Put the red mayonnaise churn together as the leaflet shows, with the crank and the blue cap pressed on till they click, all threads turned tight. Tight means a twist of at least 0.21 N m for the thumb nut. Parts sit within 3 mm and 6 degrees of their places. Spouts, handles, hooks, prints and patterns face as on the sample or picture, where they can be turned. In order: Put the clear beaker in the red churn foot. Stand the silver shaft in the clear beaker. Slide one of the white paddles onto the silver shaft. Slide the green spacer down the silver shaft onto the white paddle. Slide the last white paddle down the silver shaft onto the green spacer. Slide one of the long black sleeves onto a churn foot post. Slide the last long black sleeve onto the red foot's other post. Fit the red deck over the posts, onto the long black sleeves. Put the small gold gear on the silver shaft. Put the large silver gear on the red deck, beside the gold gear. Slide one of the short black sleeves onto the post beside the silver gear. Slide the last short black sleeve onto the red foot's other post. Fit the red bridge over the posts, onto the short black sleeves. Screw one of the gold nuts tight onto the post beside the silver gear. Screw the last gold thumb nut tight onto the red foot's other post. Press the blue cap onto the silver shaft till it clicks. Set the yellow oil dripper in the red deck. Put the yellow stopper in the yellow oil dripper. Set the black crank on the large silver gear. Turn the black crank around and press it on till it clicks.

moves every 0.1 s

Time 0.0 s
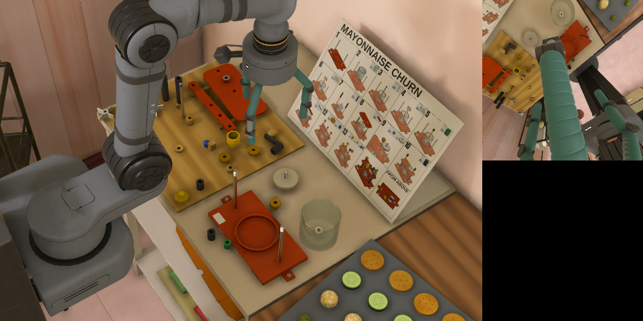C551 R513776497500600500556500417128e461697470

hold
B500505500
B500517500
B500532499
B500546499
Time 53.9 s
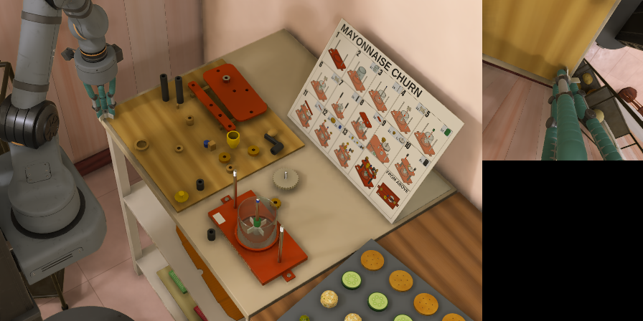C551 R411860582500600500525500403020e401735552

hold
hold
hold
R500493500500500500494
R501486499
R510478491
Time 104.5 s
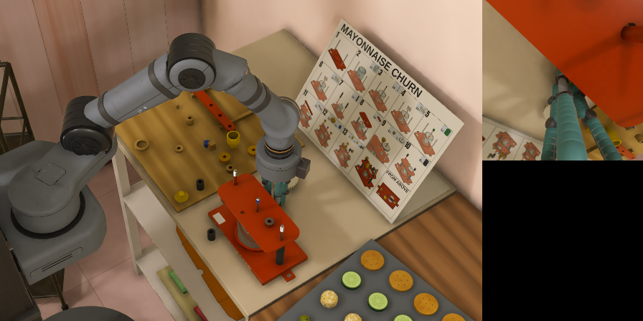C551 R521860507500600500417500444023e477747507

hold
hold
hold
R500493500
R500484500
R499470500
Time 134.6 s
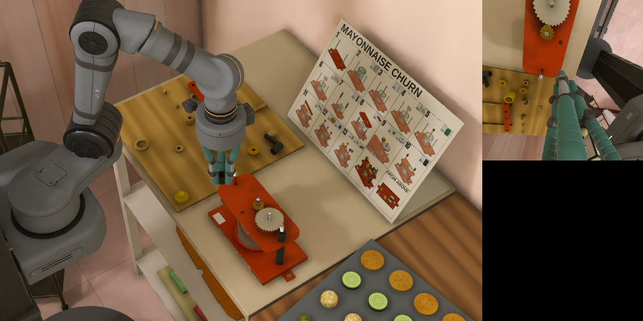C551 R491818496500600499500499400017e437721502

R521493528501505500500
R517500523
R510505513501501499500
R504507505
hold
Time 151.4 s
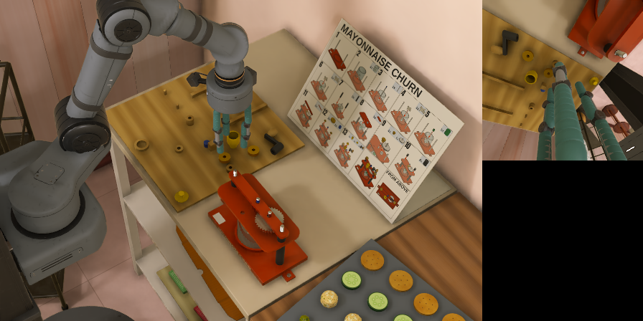C551 R494832532500600499533499406050e446727517

R492531525501491500500
R493536523
R495535516
R497530509
R499520503
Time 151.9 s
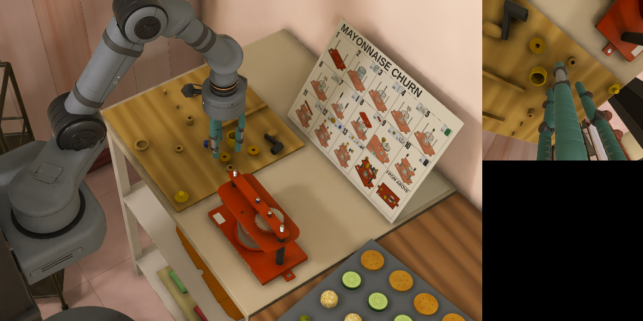C551 R490850542500600499541499409050e452734526

R500512501
R500506500
hold
hold
hold
hold
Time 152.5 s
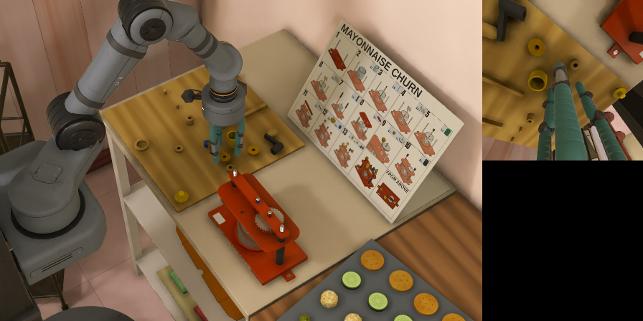C551 R490853542500600500540500408050e454735527

R500503500500499500488
R500507500
R500512500
R500515500
R500512500
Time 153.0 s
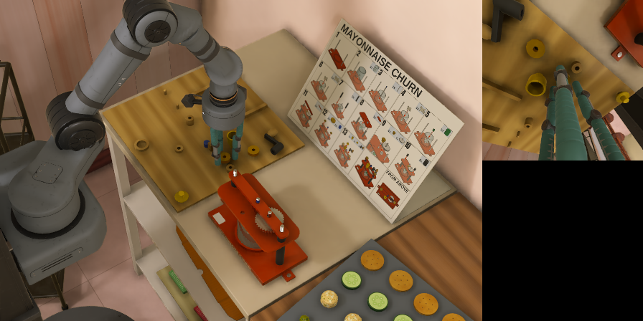C551 R490858542500600500541500409038e456738528

R500507500
R500503500
hold
hold
hold
R500500500500500500481
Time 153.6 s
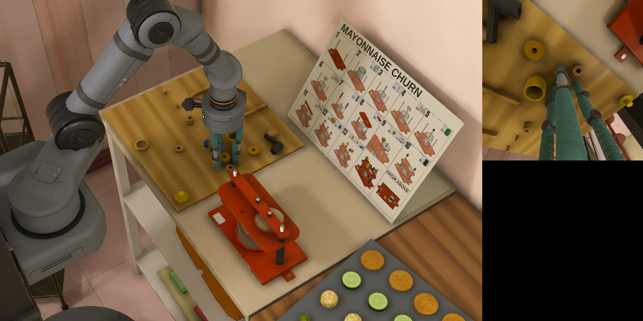C551 R490860542500600500541500409038e457739529

hold
hold
hold
hold
hold
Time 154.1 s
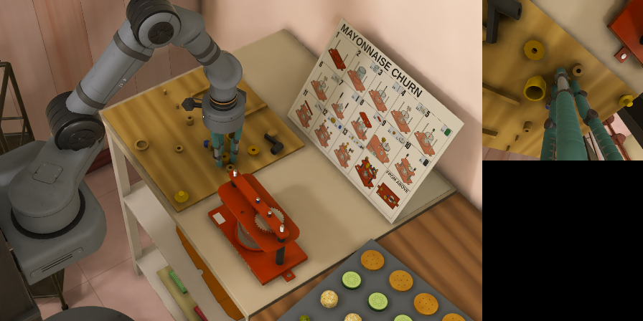C551 R490860542500600500541500409027e457739529

hold
hold
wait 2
R500494500
R501486500
R501473498
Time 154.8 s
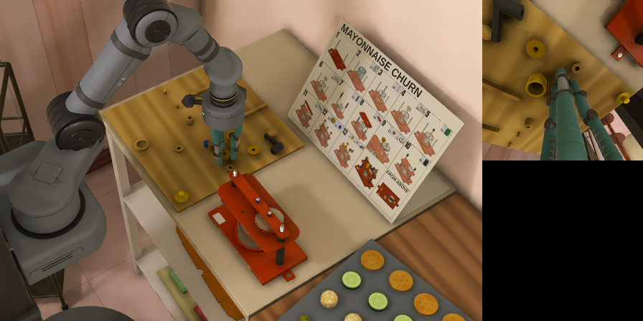C551 R490856542500600500541500409027e456737528

R501462497e478484491
R503455493499500500500
R505452487
R509454480
R511458474500499501500
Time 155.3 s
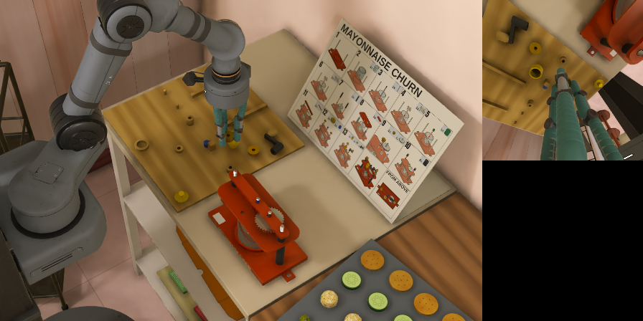C551 R493834537501600499541499409027e445728520

R512467471500492501500
R512474469500484500500
R514480467500475500500
R516484463499468501500
R518488458499466501500
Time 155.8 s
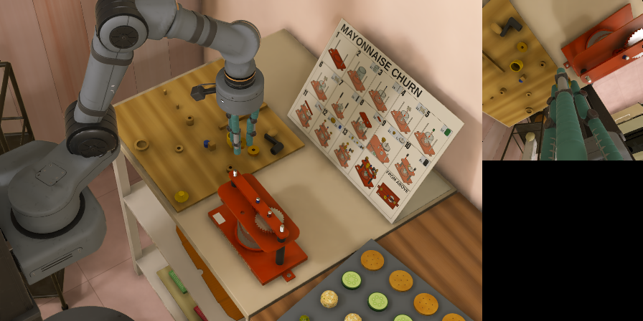C551 R501819517500600499574499433027e445724509

R519490455500468500500
R519493454500470500500
R519496453500471500500
R520498454500469500500
R519498456500467500500
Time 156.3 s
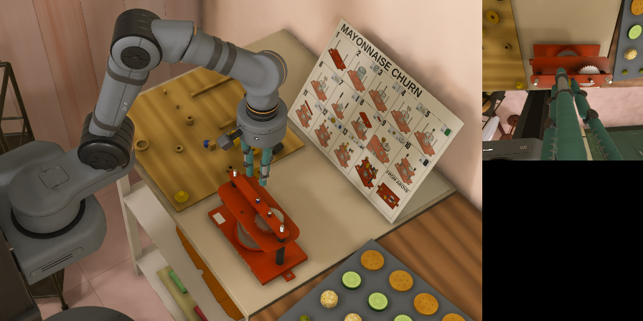C551 R512816492500600500599500485027e454724496

R516499461499466500500
R514500466499468499500
R514501467500477499500
R515502466500486500500
R514505468500494500500
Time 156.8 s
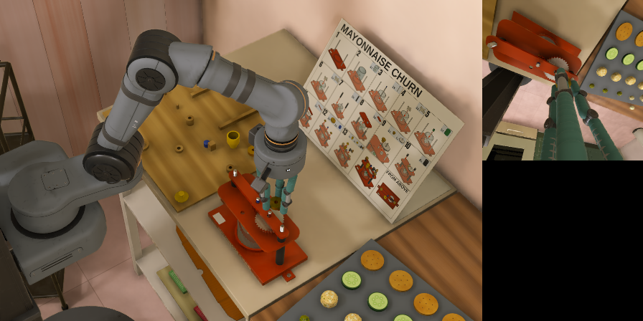C551 R520817473499600500596501527027e463726484

R511508474
R507508484
R503507492
R500505497
hold
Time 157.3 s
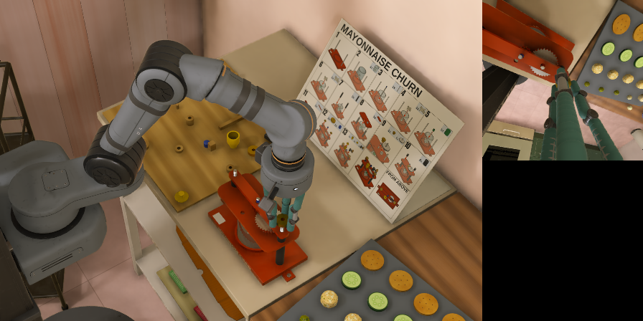C551 R522821467500600500596500527027e467727479

hold
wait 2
R501502500
R501504500
R500505500
R500505500
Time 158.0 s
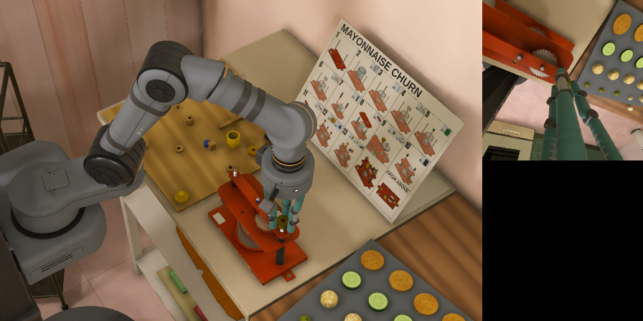C551 R522822467500600500596500527027e468728479

R500505500
R500505500
R500506501
R500506500
R500506500
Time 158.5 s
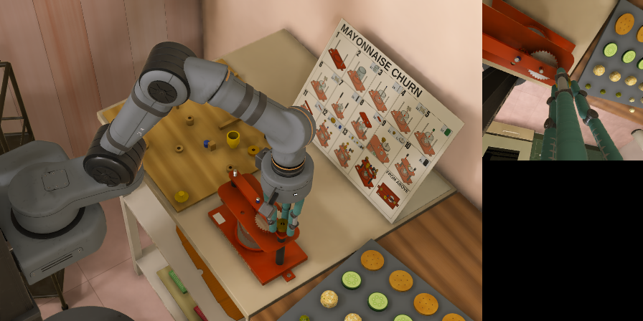C551 R522825467500600500596500527027e469728479

R500505500
hold
hold
R500501501500515500500
R500500501500531500500
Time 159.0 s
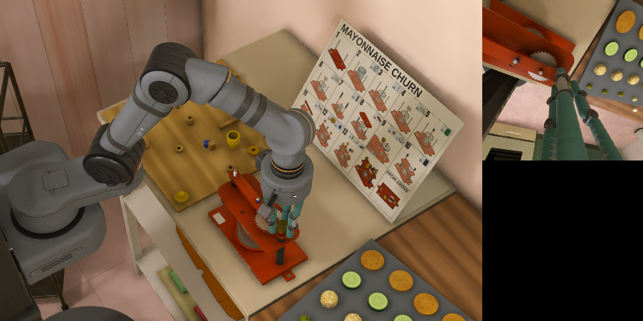C551 R522826466500600500598500519027e469729479

R500500501500542500500
R500500501500548500500e499504508
R501500501500550500500
R501500501500551500500
R501500501500552500500
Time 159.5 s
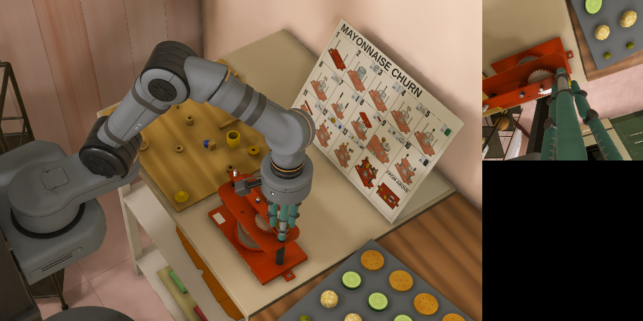C551 R522826466500600500578500437027e469730482

R501500501500552500500
R501500501500551500500
R501500500500551500500
R501500500500551500500
R501500500500552500500
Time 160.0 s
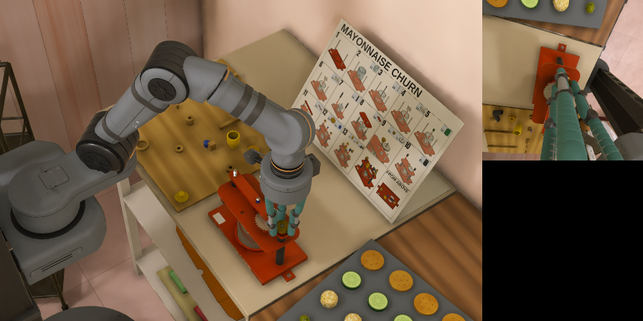C551 R522826467500600499494499400027e469732484

R501500500500552500500
R501500500500551500500
R501500500500551500500
R501500500500551500500
R501500500500551500500
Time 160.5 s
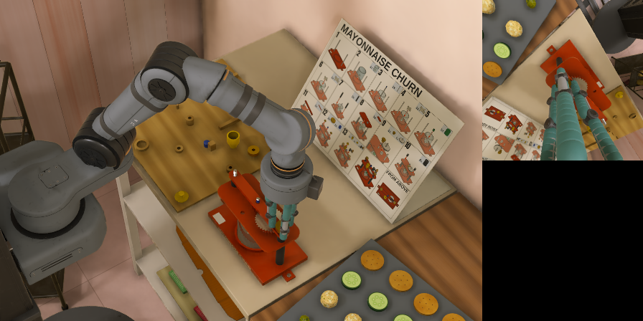C551 R522826467500600500415500448027e469733485

R501500499500551500500
R501500499500552500500
R501500499500552500500
R501500499500551500500
R500500499500552500500
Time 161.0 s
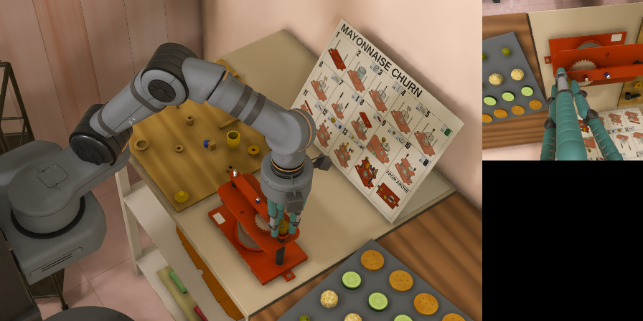C551 R522826467500600500408500540027e469735486

R500500499500551500500
R500500500500551500500
R500500500500551500500e499507503
R500500500500551500500
R500500500500546500500
